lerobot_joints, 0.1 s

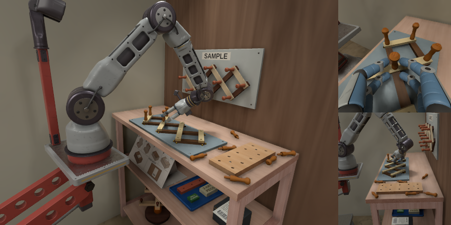R joints 21 37 110 37 77 -66, 716 -4 63, -28 73 -62, 93 36 1, 21, tips 19 -18 147, 18 18 147, -18 19 146, -18 -18 147. Torso joints 375. Base. Camera 18 -700 371, 69 67 -28, 70 -71 2
{"j1.pos": 20.9, "j2.pos": 36.8, "j3.pos": 109.9, "j4.pos": 36.9, "j5.pos": 76.8, "j6.pos": -65.6, "grip.pos": 16, "thumb_x.pos": 18.6, "thumb_y.pos": -18.4, "thumb_z.pos": 146.7, "index_x.pos": 18.4, "index_y.pos": 18.3, "index_z.pos": 146.5, "middle_x.pos": -18.4, "middle_y.pos": 18.6, "middle_z.pos": 146.3, "ring_x.pos": -18.4, "ring_y.pos": -18.3, "ring_z.pos": 146.8, "t1.pos": 375.0, "forward.pos": 0.0, "left.pos": 0.0, "turn_left.pos": 0.0}

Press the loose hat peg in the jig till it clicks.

{"j1.pos": 20.7, "j2.pos": 34.4, "j3.pos": 109.8, "j4.pos": 34.1, "j5.pos": 73.7, "j6.pos": -63.2, "grip.pos": 16, "thumb_x.pos": 18.6, "thumb_y.pos": -18.5, "thumb_z.pos": 146.7, "index_x.pos": 18.4, "index_y.pos": 18.7, "index_z.pos": 146.6, "middle_x.pos": -18.4, "middle_y.pos": 18.7, "middle_z.pos": 146.2, "ring_x.pos": -18.4, "ring_y.pos": -18.6, "ring_z.pos": 146.9, "t1.pos": 375.1, "forward.pos": 0.0, "left.pos": 0.0, "turn_left.pos": 0.0}
